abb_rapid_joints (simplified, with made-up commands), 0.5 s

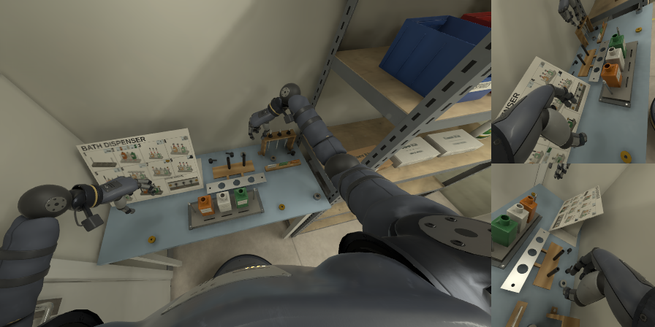R joints 47 23 -25 67 69 -89 -63, 608 -189 211, 0 0 -100, 18 98 0, 15, tips 15 26 125, 15 67 126, 6 44 74, -10 40 66, -22 39 60. L joints -4 44 5 125 63 -78 -21, 411 275 216, 0 0 -100, -71 71 0, 62, tips 15 -8 125, 24 -85 125, 6 -85 125, -10 -40 66, -21 -39 60. Torso joints 899. Base. Camera 120 -16 739, 56 -13 -82, -23 -97 0
T_ROB_R: MoveAbsJ [46.6,23.5,-25.2,67.2,69.2,-88.9,-62.9], v10, fine, tool0;
T_ROB_R: g_MoveTo 14.8;
T_ROB_R: Set_thumb [14.8,25.7,124.7];
T_ROB_R: Set_index [15.1,67.4,125.7];
T_ROB_R: Set_middle [6.2,43.7,74.3];
T_ROB_R: Set_ring [-9.8,40.3,66.2];
T_ROB_R: Set_little [-21.6,39.0,59.6];
T_ROB_L: MoveAbsJ [-4.3,43.7,4.6,124.7,62.7,-78.5,-21.3], v10, fine, tool0;
T_ROB_L: g_MoveTo 61.8;
T_ROB_L: Set_thumb [15.1,-8.2,124.5];
T_ROB_L: Set_index [24.2,-85.2,125.4];
T_ROB_L: Set_middle [6.3,-84.9,125.2];
T_ROB_L: Set_ring [-10.3,-40.2,66.4];
T_ROB_L: Set_little [-21.4,-39.1,59.8];
Set_torso [898.7];
Set_base [0.0,0.0,0.0];

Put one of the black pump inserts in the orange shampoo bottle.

T_ROB_R: MoveAbsJ [48.6,26.2,-20.6,59.1,60.0,-76.4,-47.2], v300, fine, tool0;
T_ROB_R: g_MoveTo 14.7;
T_ROB_R: Set_thumb [14.9,25.7,124.9];
T_ROB_R: Set_index [14.9,67.8,125.7];
T_ROB_R: Set_middle [6.2,43.6,74.8];
T_ROB_R: Set_ring [-9.9,40.3,66.2];
T_ROB_R: Set_little [-21.4,39.0,59.7];
T_ROB_L: MoveAbsJ [-4.3,43.7,4.6,124.6,62.7,-78.5,-21.4], v10, fine, tool0;
T_ROB_L: g_MoveTo 61.5;
T_ROB_L: Set_thumb [15.0,-8.5,124.5];
T_ROB_L: Set_index [24.2,-86.0,125.4];
T_ROB_L: Set_middle [6.3,-84.8,125.2];
T_ROB_L: Set_ring [-10.4,-40.3,65.8];
T_ROB_L: Set_little [-21.1,-39.1,60.0];
